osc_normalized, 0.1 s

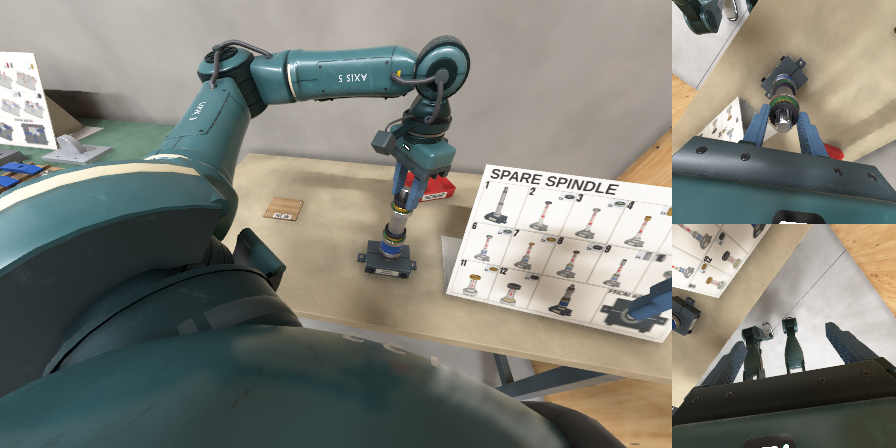R 387 -155 275, 0 0 -100, 0 -100 0, 110. L 420 212 228, 0 0 -100, 38 93 0, 38. Base. Head 46 46. Camera 85 58 504, 48 50 -72, 72 -69 0

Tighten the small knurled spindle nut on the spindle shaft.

[0.000, 0.000, 0.000, 0.000, 0.000, 0.000, -1.00, 0.000, 0.000, 0.000, 0.000, 0.000, 0.028, 0.10, 0.000, 0.000, 0.000, 0.000, 0.000]
